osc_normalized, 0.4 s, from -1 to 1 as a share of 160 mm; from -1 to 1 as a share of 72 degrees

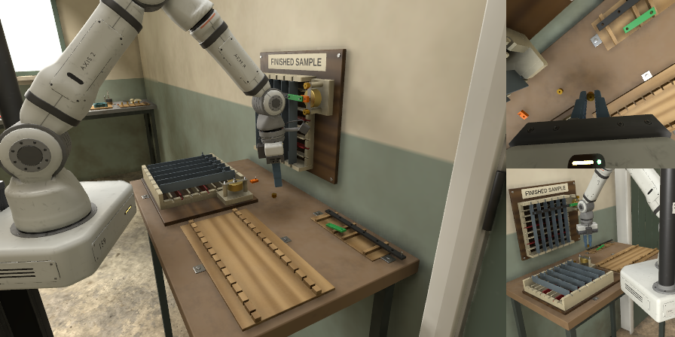R 572 194 83, 11 0 -99, -7 -100 0, 14. Base. Camera 493 -622 423, 1 94 -34, 100 -2 -3

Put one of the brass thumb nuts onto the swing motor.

[-0.497, 0.155, 0.118, 0.000, 0.000, 0.000, 1.00, 0.000, 0.000, 0.000]
